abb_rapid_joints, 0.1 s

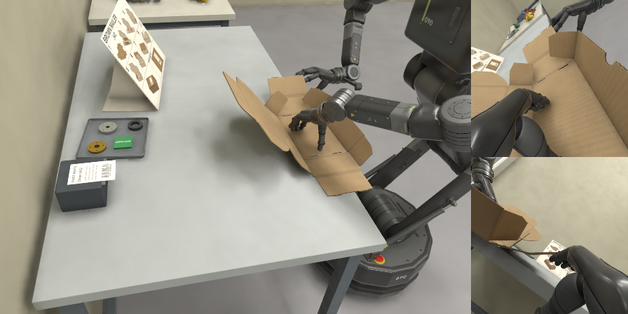R joints 6 62 -79 103 -95 -70 142, 321 -267 806, 81 16 -56, 55 11 83, 96, tips 15 -10 124, 21 103 125, 4 103 126, -12 104 122, -27 101 104. L joints 63 33 -92 92 81 -37 -24, 424 27 815, 2 -3 -100, -21 98 -3, 96, tips 15 10 122, 21 -104 125, 4 -104 125, -12 -104 122, -28 -102 104. Torso joints 350. Base. Camera 925 904 1551, -21 -73 -65, -97 24 4
T_ROB_R: MoveAbsJ [6.0,62.1,-79.5,102.6,-94.8,-70.4,142.1], vmax, fine, tool0;
T_ROB_R: g_MoveTo 96.0;
T_ROB_R: Set_thumb [15.2,-9.6,123.8];
T_ROB_R: Set_index [20.8,102.7,125.2];
T_ROB_R: Set_middle [3.6,103.2,125.6];
T_ROB_R: Set_ring [-12.4,104.0,122.0];
T_ROB_R: Set_little [-27.5,101.2,104.0];
T_ROB_L: MoveAbsJ [63.0,33.0,-92.4,91.5,80.9,-37.0,-24.4], vmax, fine, tool0;
T_ROB_L: g_MoveTo 96.0;
T_ROB_L: Set_thumb [14.9,10.4,122.2];
T_ROB_L: Set_index [21.3,-103.5,125.0];
T_ROB_L: Set_middle [4.0,-103.8,125.2];
T_ROB_L: Set_ring [-12.4,-104.2,121.8];
T_ROB_L: Set_little [-27.7,-102.1,103.5];
Set_torso [350.4];
Set_base [0.0,0.0,0.0];

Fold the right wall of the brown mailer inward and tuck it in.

T_ROB_R: MoveAbsJ [5.9,65.3,-78.1,113.1,-90.4,-68.2,133.8], vmax, fine, tool0;
T_ROB_R: Set_thumb [15.3,-9.7,124.2];
T_ROB_R: Set_index [20.9,103.7,125.2];
T_ROB_R: Set_middle [3.8,103.3,125.6];
T_ROB_R: Set_little [-27.7,102.7,103.6];
T_ROB_L: MoveAbsJ [62.5,32.6,-92.9,90.7,80.9,-37.2,-24.6], vmax, fine, tool0;
T_ROB_L: g_MoveTo 84.0;
T_ROB_L: Set_thumb [15.8,5.7,123.1];
T_ROB_L: Set_index [21.3,-103.7,125.2];
T_ROB_L: Set_middle [5.0,-99.1,126.5];
T_ROB_L: Set_ring [-12.5,-104.7,121.7];
T_ROB_L: Set_little [-28.0,-103.3,102.8];
Set_base [-0.1,0.0,0.0];
